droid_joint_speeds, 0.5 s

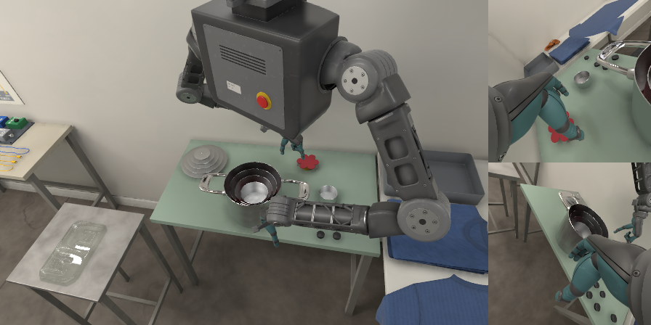R joints -17 48 -105 115 -53 -57 58, -141 -94 214, -7 -15 -99, 46 87 -17, 79, tips 15 0 124, 21 93 125, 4 94 126, -12 94 122. L joints -8 39 -44 98 60 -38 -54, 258 120 151, -6 -5 -100, -27 96 -4, 57, tips 15 2 125, 15 -96 126, 6 -44 74, -10 -40 66. Torso joints 686. Base. Camera -562 -513 1171, 45 54 -71, 68 -72 -11

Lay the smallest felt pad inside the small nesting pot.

[0.00, 0.00, 0.00, 0.00, 0.00, 0.00, 0.00, 0.18, 0.000, 0.000, 0.000, 0.000, 0.000, 0.000, 0.000, 0.000, 0.000, 0.000, 0.000, 0.000, -0.04, -0.84, 0.58, -0.72, -1.01, 0.35, 0.97, 0.40, 0.000, 0.000, 0.000, 0.000, 0.000, 0.000, 0.000, 0.000, 0.000, 0.000, 0.000, 0.000, 0.000, 0.000, 0.000, 0.000]
